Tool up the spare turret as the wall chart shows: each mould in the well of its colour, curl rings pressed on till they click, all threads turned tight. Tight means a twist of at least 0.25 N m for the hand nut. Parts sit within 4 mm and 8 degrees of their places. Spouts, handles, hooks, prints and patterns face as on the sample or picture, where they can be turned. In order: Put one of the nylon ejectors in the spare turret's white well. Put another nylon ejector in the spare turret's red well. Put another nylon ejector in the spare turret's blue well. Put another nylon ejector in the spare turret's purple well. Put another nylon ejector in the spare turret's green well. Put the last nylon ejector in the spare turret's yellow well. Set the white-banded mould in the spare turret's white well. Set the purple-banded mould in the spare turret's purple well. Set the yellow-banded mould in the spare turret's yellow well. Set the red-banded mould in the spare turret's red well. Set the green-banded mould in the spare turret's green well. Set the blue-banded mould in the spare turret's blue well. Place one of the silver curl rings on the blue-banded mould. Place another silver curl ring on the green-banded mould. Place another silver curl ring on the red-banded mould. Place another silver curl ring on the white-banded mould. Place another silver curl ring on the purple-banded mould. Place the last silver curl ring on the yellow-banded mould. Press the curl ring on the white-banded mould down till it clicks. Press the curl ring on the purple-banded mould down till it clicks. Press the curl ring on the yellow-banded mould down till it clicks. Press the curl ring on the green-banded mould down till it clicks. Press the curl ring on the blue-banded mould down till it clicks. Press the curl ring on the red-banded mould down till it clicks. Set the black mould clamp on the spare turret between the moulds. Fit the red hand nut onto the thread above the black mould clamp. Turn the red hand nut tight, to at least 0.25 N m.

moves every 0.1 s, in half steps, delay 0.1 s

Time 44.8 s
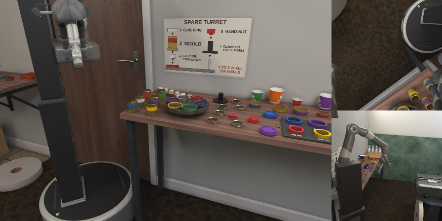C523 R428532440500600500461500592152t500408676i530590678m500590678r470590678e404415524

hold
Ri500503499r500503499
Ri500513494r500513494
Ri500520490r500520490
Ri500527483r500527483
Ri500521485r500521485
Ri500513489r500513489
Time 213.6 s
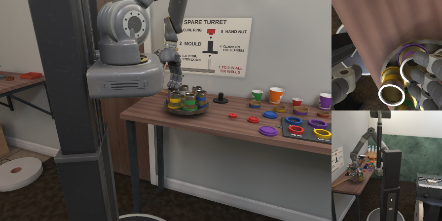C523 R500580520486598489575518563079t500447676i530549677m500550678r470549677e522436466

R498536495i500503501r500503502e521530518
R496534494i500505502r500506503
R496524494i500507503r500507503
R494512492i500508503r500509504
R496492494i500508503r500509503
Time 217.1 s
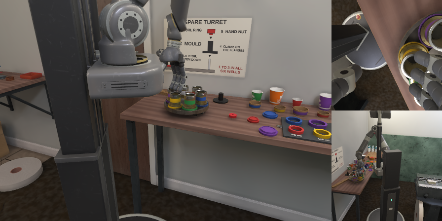C523 R503576502485598487575520563079t500447676i530551678m500550678r470551678e521429452

R552500480
R574504471
R571508472
R547512483
R522516491
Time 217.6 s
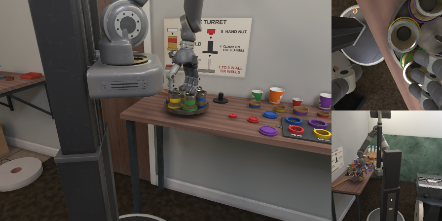C523 R519578496484598488575520563079t500447676i530551678m500550678r470551678e526429446

R505522498
R500524500
R498532499
R497536497i500503501r500503501
R494536494i500506502r500506502
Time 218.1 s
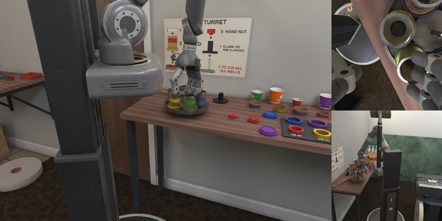C523 R521581496488599490576516563079t500447676i530545676m500550678r470545676e527431448

R492528493i500508503r500508503
R492518493i500510504r500510504
R494500494i500510504r500510504
R495480496i500510503r500510503
R498474499i500508501r500508502
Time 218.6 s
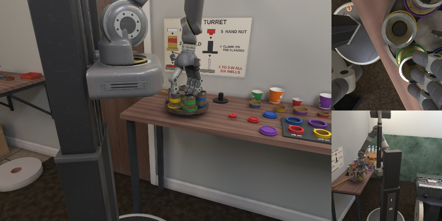C523 R520580495487599490575516564080t500447676i530551679m500550678r470551679e526430447

R498482499i500500499r500500499
Ri500496499r500496499
hold
Ri500497499r500497499
R510500508
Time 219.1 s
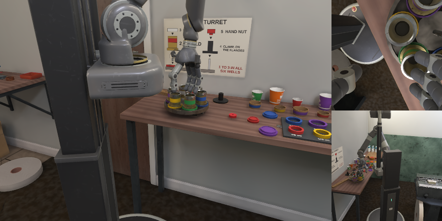C523 R520577495485598488575520563079t500447676i530552679m500550678r470552679e526429445

R525500519e518514504
R543502534e526522509
R563504550e534532518
R561508549e532532522
R540512531e521526518
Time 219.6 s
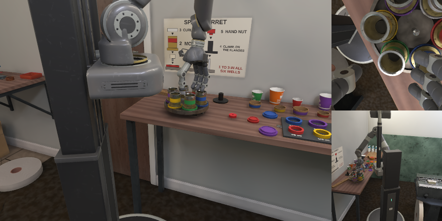C523 R531577504484598488575520563079t500447676i530550678m500550678r470550678e531434447

R518516515e512518513
R505520504e509514510
R500524500e509512510
R499532497r500502501e512516513
R497534497e516522514
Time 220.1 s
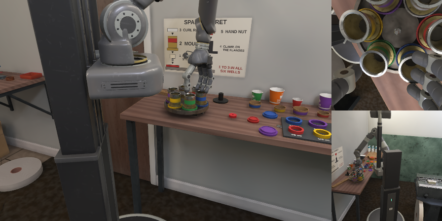C523 R535580507486598489575518563079t500447676i530547677m500550678r470547676e535438451

R495534496i500506502r500507502
R494528494i500508503r500509503
R492518493493500508500i500510504r500511504
R494500494i500511504r500512504
R496480494i500511503r500512503
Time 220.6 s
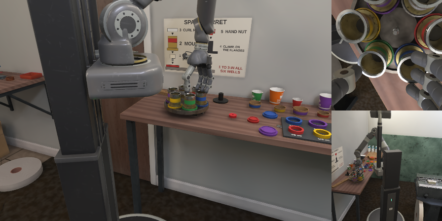C523 R535580507488599490576515563080t500447676i530547678m500550678r470547678e534437451

R501474498i500509501r500510501
R498482499i500500499r500500499
Ri500496499r500495499
Ri500495499
Rr500496499
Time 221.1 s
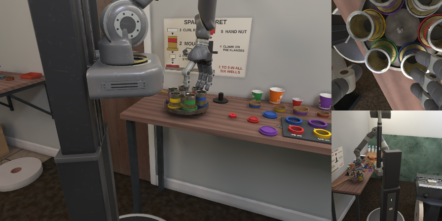C523 R535576507485598488575519563079t500447676i530553679m500550678r470553679e533436449

R499500510
R496500528
R492502552
R486504576
R487508574
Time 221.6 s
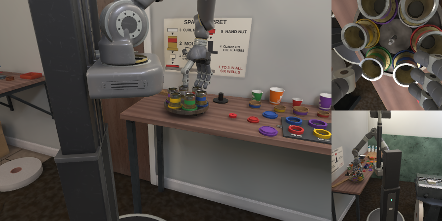C523 R534577515485598487575520563079t500447676i530551678m500550678r470550678e534438453

R491510550
R496516522
R498520506
R500524500
R498532499
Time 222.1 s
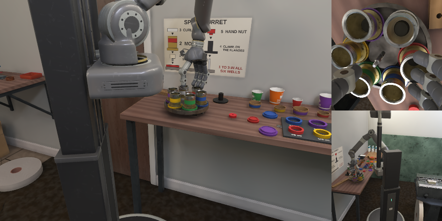C523 R532580525485598488576519563079t500447676i530549678m500550678r470549677e534444462

R497536497i500503501r500503501
R495536496i500505502r500506502
R493528495i500507503r500508503
R494518494i500509503r500510503e518522502
R493500495i500510503r500510503
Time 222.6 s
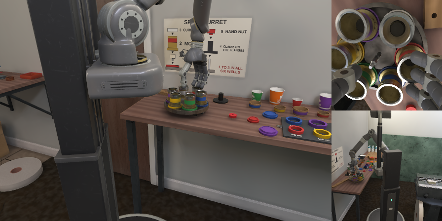C523 R533581525489599491576515563080t500447676i530546676m500550678r470545676e534443462

R495480496i500510503r500510503
R498464499i500508502r500508502
R500458500i500500499r500499500
R501470498i500496499r500496499
Ri500496499r500495499
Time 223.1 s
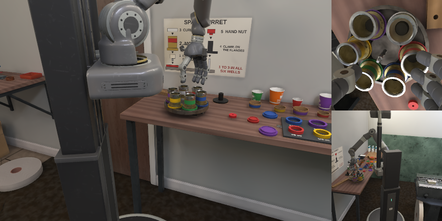C523 R532573525485598488575519563080t500447676i530554679m500550678r470554679e533441459

Rr500497499
hold
Ri500499500
Rt500498501i500503500m500503501r500504500
Rt500488503i500522501m500512502r500517501
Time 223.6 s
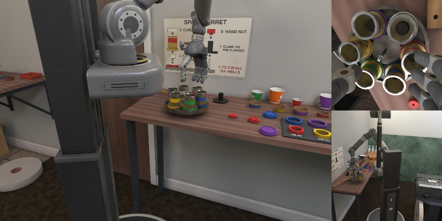C523 R532573525485598487575520563080t500447676i530552678m500550678r470550678e533440459

Rt500477503i500543496m500526502r500548495
Rt500468500i500558485m500531500r500560485
Rt500471497i500545482m500527497r500550480
Rt500482497
Rt500491498i500514489r500512491
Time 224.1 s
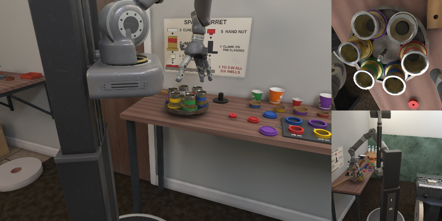C523 R532573525485598487575520563150t500413678i530614665m500586679r470616664e533440459

Rt500496499r500506495
Rm500501500
Rt500508499m500491500
R503498503500502500500t500512500m500487501
R510498508501508498500t500510499m500488500
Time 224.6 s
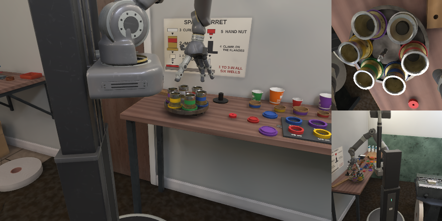C523 R532573525485598487575520563148t500413677i530624657m500584678r470624657e533440459

R521500514503514499500t500509499m500489499
R533500520503520497500t500508499m500489499
R544498526504528495500t500507500m500489500
R548498532504532495500t500507500m500487500
R548500532502534494500t500507500m500487500
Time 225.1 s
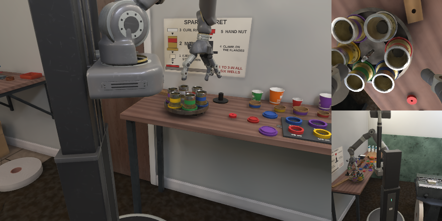C523 R540572531486599492586516547117t500426676i530624657m500566678r470624657e533442460

R548500532502534494500t500508500m500488500
R548498532503534492500t500509500m500488500
R551498531503534492500t500509500m500488500
R548500532503534492500t500510500m500488500e508518513
R550502533503534492500t500510499m500488500
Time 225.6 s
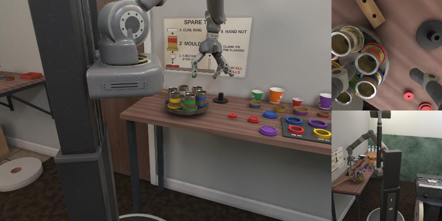C523 R554572540490599498598511517086t500437676i530624657m500546678r470624657e535446464

R550500533502532494500t500510500m500489500
R548506532500532494500t500510500m500495500
R547518534501534492500t500512500m500496500
R547540534501534492500t500512500
R550564533500532494500t500512500
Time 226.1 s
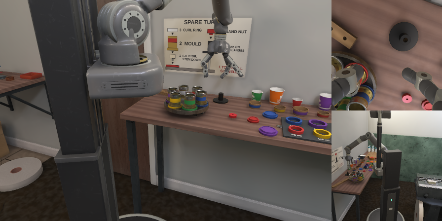C523 R568575549496600500599505484059t500452676i530624657m500535678r470624657e536453471

R543578528500528494500t500501500m500498500
R534578523500524494500t500507499i500497502m500486497r500497502
R524558517499516496500t500504500i500501500m500499500r500500499
R514534509501508496500t500505500m500503501r500501499
R506516502t500504500
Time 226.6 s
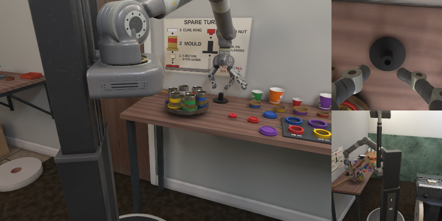C523 R577593556499600499593501463043t500462676i530623658m500528677r470623658e539470481

hold
R500500500500500500500
hold
hold
R501510498t500505500m500494500
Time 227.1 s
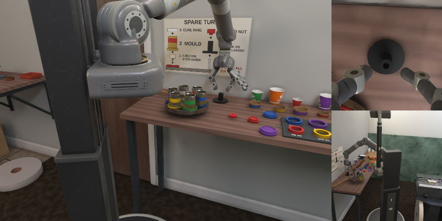C523 R578595556500600500592500462045t500465676i530625657m500533678r470625657e539472482

R501520498
R500530500t500505500m500494500
R500532500t500505500m500494500
R500526500t500505500m500494500
R500518500t500505500m500494500
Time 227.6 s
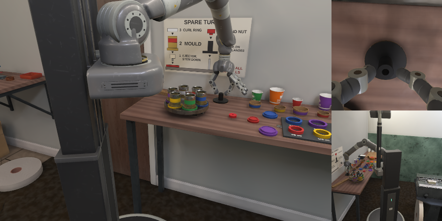C523 R578601555500600500593500462031t500471676i530625657m500525678r470625657e540475483

R500510500t500505500m500494500
Rt500499500m500494500
Rt500504499i500499501m500493497r500499501
Rt500513495i500494505m500480491r500494505
Rt500523491i500493506m500469484r500493506
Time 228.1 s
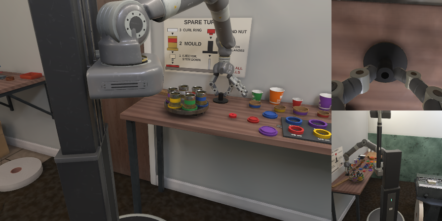C523 R578603555500600500593500462022t500473676i530624657m500519678r470624657e540477484

Rt500524490i500492506m500467483r500492506
Ri500492506m500467483r500492506
Ri500492506r500492506
R500496500i500492505r500492505
Ri500492505r500492505
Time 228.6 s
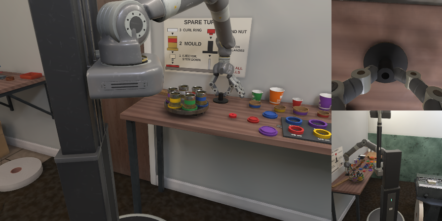C523 R578603556500600500593500462020t500475675i530612667m500518677r470612667e540477484

Ri500492505r500492505
Ri500492505r500492505
Ri500492504r500492504
Ri500493504r500494503
Ri500513492r500514492
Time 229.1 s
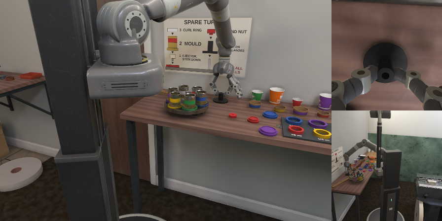C523 R578603556500600500593500462019t500476675i530600674m500518677r470599674e540477484

Ri500514492r500514492
Ri500513492r500513491
R499496497i500513491r500510493
Ri500513490r500512490
Ri500510492r500511491
